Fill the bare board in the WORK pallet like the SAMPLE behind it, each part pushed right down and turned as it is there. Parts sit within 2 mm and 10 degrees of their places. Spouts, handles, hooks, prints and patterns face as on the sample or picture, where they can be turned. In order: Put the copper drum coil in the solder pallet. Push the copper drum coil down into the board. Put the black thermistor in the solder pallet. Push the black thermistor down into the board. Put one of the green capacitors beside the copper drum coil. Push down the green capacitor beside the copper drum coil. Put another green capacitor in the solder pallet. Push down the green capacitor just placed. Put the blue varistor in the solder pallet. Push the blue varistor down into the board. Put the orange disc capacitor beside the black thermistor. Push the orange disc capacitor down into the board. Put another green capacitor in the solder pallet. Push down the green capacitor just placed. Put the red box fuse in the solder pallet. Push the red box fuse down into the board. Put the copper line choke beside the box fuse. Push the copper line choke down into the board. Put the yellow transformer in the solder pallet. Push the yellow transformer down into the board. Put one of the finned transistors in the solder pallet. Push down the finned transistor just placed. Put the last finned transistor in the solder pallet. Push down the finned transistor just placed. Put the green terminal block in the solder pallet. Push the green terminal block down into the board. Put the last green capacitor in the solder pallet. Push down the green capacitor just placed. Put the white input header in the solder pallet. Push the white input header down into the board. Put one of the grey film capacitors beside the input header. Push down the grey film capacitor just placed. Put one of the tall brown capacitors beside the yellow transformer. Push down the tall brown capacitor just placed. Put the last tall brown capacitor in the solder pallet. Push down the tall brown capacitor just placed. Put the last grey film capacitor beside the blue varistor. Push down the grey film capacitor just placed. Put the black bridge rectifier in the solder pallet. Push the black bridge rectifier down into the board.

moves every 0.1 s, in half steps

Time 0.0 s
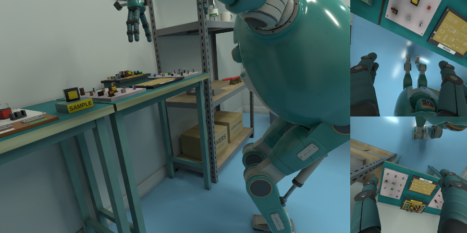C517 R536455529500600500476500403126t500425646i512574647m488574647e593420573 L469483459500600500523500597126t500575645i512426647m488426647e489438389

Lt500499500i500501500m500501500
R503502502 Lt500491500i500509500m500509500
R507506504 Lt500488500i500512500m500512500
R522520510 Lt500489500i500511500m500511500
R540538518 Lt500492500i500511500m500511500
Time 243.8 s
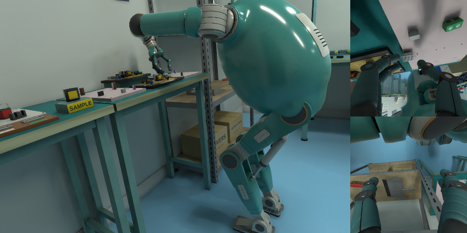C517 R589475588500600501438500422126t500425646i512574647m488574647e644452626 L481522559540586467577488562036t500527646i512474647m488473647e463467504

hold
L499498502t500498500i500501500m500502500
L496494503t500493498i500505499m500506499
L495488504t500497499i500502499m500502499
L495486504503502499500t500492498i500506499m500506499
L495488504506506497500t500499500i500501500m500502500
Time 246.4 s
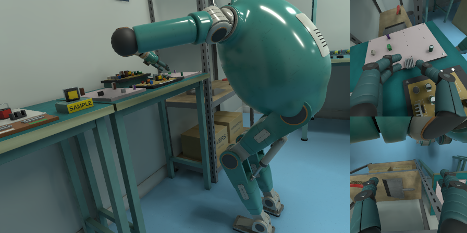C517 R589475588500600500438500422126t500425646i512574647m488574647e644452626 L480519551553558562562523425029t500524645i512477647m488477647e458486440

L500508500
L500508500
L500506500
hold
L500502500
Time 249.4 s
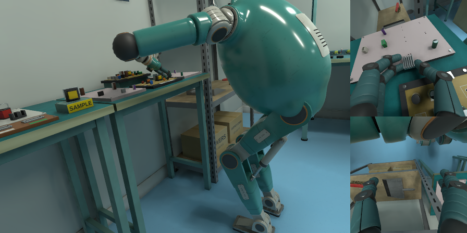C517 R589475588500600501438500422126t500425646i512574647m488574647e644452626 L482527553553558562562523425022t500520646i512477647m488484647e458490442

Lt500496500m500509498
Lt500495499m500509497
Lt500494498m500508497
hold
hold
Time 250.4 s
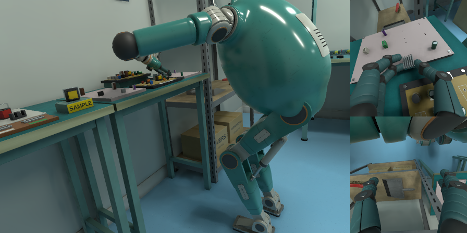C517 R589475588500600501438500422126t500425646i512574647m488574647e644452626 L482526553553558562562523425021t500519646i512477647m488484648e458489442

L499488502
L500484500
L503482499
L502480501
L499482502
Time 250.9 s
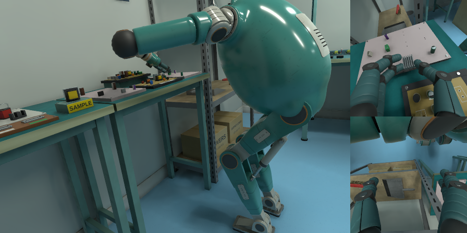C517 R589475588500600501438500422126t500425646i512574647m488574647e644452626 L482522553553558562562523425021t500519646i512477647m488484648e458488442

L498486499
L498490499
L500494500
hold
hold
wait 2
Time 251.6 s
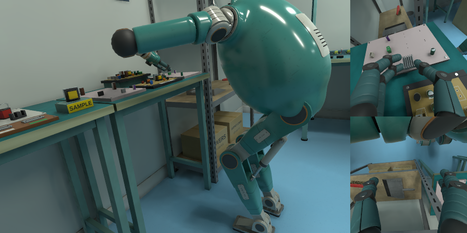C517 R589475588500600501438500422126t500425646i512574647m488574647e644452626 L482520553553558562562523425021t500519646i512477647m488484648e458487442

L502498501497498498500
L503498504490496497500
L506496510475490491500
L511496517460482485500
L514496524446476482500
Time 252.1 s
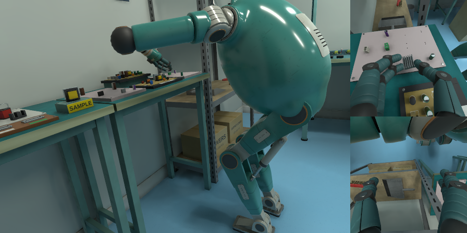C517 R589475588500600501438500422126t500425646i512574647m488574647e644452626 L484519555552565555569506428021t500519646i512477647m488484648e456484448

L515496527440472480500
L517498528436468483500e489464585
L518498526437466486500e495462584
L517496528435462489500
L517498528436462492500
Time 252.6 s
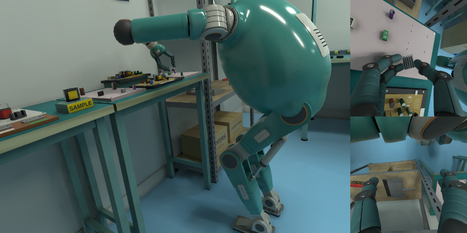C517 R589475588500600501438500422126t500425646i512574647m488574647e644451626 L488519562551583525585458468021t500519646i512477647m488484648e454476471

L517500528438460495500
L517500528437460497500
L517498528437460502500
L518498529438458504500
L518500529440458510500
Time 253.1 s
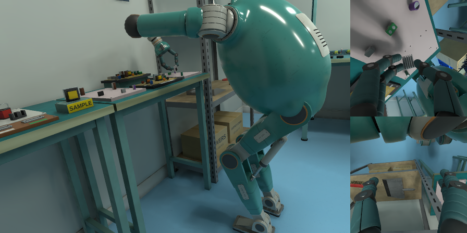C517 R589475588500600501438500422126t500425646i512574647m488574647e644451626 L493519569547588493586457528021t500519646i512477647m488484648e460468496

L518500526443460512500
L515500522449466513500
L511500517459472512500
L507502513475482509500
L503500506488492505500
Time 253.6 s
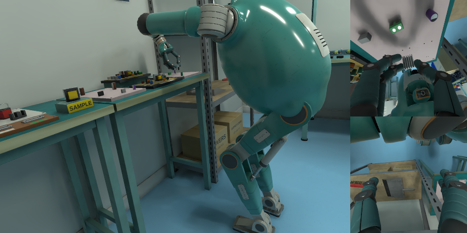C517 R589475588500600501438500422126t500425646i512574647m488574647e644451626 L496519573543586472577481561021t500519646i512477647m488484648e470466514

hold
hold
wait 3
L500502500
L500506500
L500508500498500499500e503496499
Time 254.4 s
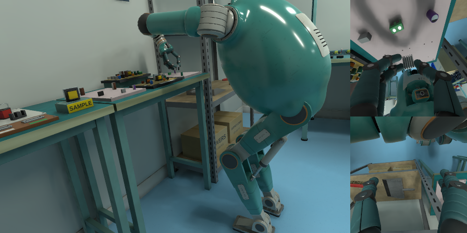C517 R589475588500600501438500422126t500425646i512574647m488574647e644452626 L496519573542586472577482561021t500519646i512477647m488484648e471466515

L500510500
L500510500
L500512500
L500508500
hold
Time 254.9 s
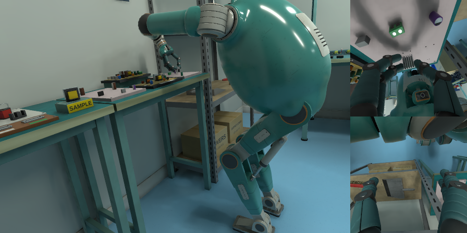C517 R589475588500600501438500422126t500425646i512574647m488574647e644451626 L496522573543586471577482561021t500519646i512477647m488484648e471466516

L500502500
hold
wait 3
L500504500501500503500
L500506500
L500504500502498501500
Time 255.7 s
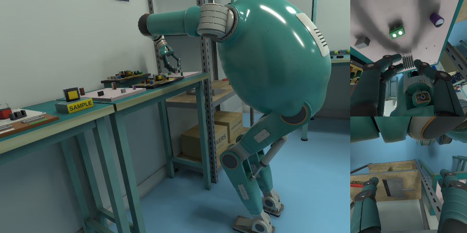C517 R589475588500600501438500422126t500425646i512574647m488574647e644451626 L496523573542586472577483561021t500519646i512477647m488484648e471466516

hold
L500500500500500500500
hold
hold
L500504500
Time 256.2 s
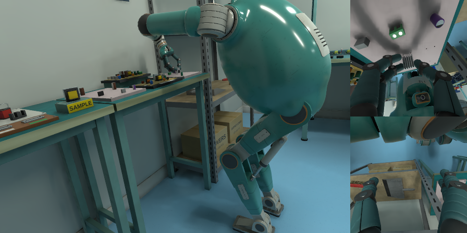C517 R589475588500600501438500422126t500425646i512574647m488574647e644451626 L496523573542586472577483562021t500519646i512477647m488484648e471467515

L500508500
L500512500
L500510500
L500506500
hold
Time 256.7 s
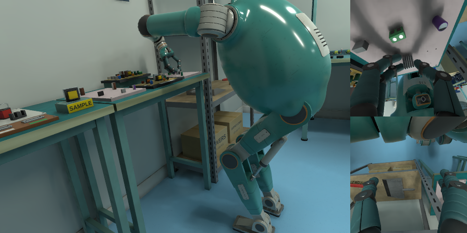C517 R589475588500600501438500422126t500425646i512574647m488574647e644451626 L496525573542586472577483562021t500519646i512477647m488484648e471468515

hold
hold
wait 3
Lt500508499m500494500
Lt500507499
Lt500506499
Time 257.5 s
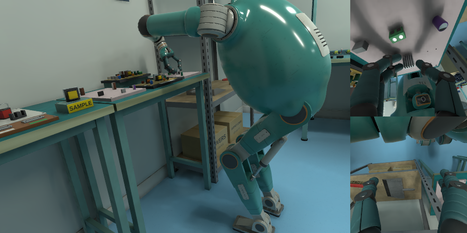C517 R589475588500600501438500422126t500425646i512574647m488574647e644451626 L496525573542586472577483562029t500525645i512477647m488480647e471468515

Lt500504500
Lt500500501m500499499
Lt500498500m500500499
hold
Lt500498500
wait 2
L497496501
L496490503
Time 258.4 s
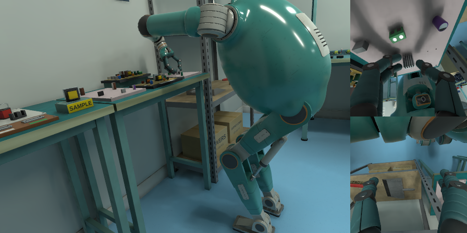C517 R589475588500600501438500422126t500425646i512574647m488574647e644451626 L496525573542586472577483562029t500524646i512477647m488479647e471468515

L493484505
L492480507
L493476505
L495474504
L497476501
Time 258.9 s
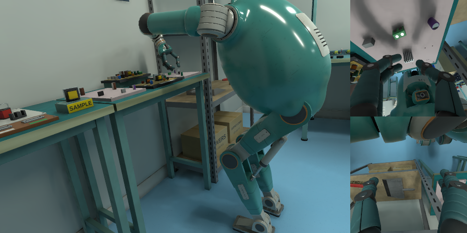C517 R589475588500600501438500422126t500425646i512574647m488574647e644451626 L494519575542586472577483562029t500524646i512477647m488479647e472465516

L500478500503500504500
L504484497508500511500
L510490494513500521500
L513496489523500533500
L516498488530500542500
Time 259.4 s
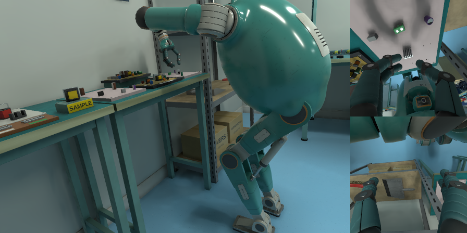C517 R589475588500600500438500422126t500425646i512574647m488574647e644451626 L495516574528594481579489560029t500524646i512477647m488479647e469458511

L517498486530500542500
L516498488526500535500e499454472
L510500494517500523500
L504500497509500512500
L501500498
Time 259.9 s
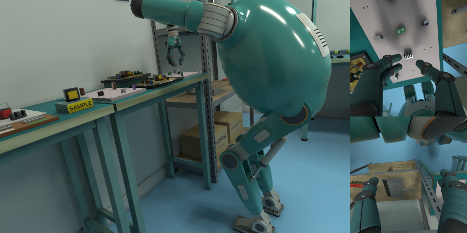C517 R589475588500600500438500422126t500425646i512574647m488574647e644452626 L498516572501600501581499559029t500524646i512477647m488479647e468449503

L501500498
hold
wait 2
L500496500t500499500i500501500m500501500
L500492500499496502500t500495499i500504499m500504499
L498490499499482502500t500497500i500503500m500503500
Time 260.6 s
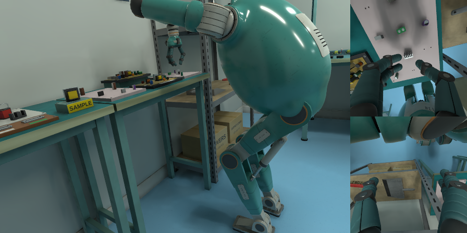C517 R589475588500600501438500422126t500425646i512574647m488574647e644452626 L498515572500600501580499560027t500523645i512478646m488480647e468448503

L498492499500464500500t500496499i500503499m500503499
L498496499500442500500t500491497i500507498m500507498
L497498496500422500500t500498500i500501500m500501500
L497500496498410499500t500495498i500504499m500504499e507478495
L497500498500408500500t500502501i500499501m500499501
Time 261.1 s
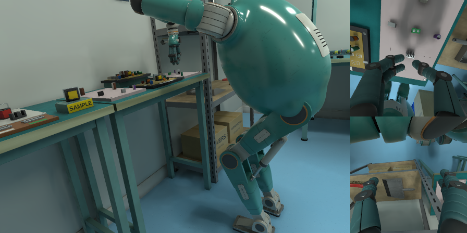C517 R589475588500600501438500422126t500425646i512574647m488574647e644452626 L497514571500600501534499594015t500516644i512483645m488485645e469444502

L497500498500406500500t500503501i500499501m500498501
L497502496500408500500m500497501
L497508496500416500500
L498514499500428500500
L498518499500452500500e505494503
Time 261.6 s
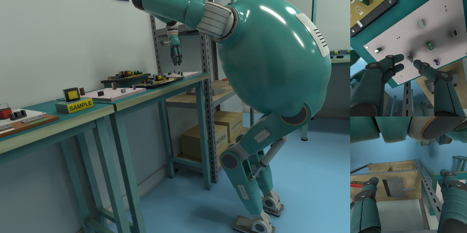C517 R589475588500600501438500422126t500425646i512574647m488574647e644452626 L496515571499600501457499590019t500519645i512482646m488483646e471441502

L498520499500476500500e503498504
L500518500500490500500
L500514500
L500508500
L500502500
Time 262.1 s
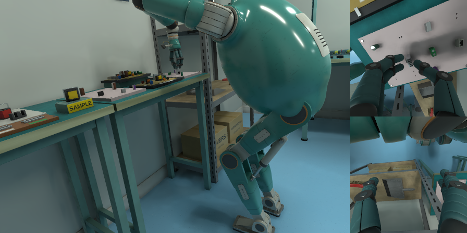C517 R589475588500600501438500422126t500425646i512574647m488574647e644452626 L496519571499600501447499585019t500519645i512482646m488483646e471441503

hold
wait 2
L500510500
L500520500
L500526500
L500526500
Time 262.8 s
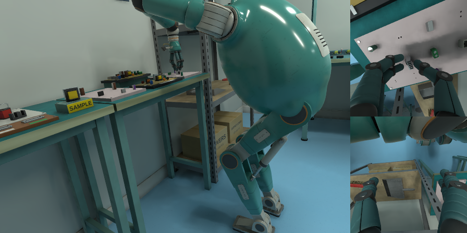C517 R589475588500600501438500422126t500425646i512574647m488574647e644451626 L496523571499600501447499585019t500519645i512482646m488483646e470443503

L500524500
L500518500
hold
hold
hold
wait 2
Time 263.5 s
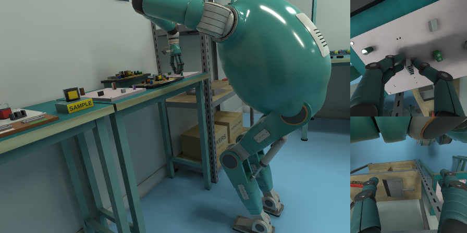C517 R589475588500600501438500422126t500425646i512574647m488574647e644451626 L496526571499600501447499585019t500519645i512482646m488483646e470445504

Lt500494500m500505500
hold
Lm500506500
Lm500506499
Lt500497500m500506499
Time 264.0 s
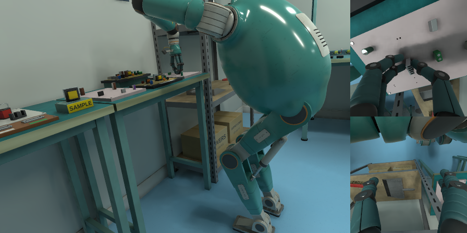C517 R589475588500600501438500422126t500425646i512574647m488574647e644451626 L496526571499600501447499585012t500514645i512482646m488487647e470445504

Lt500496501m500506500
Lt500494501m500506500
Lt500493500m500507499
Lt500493498m500510496
Lt500493496m500510496
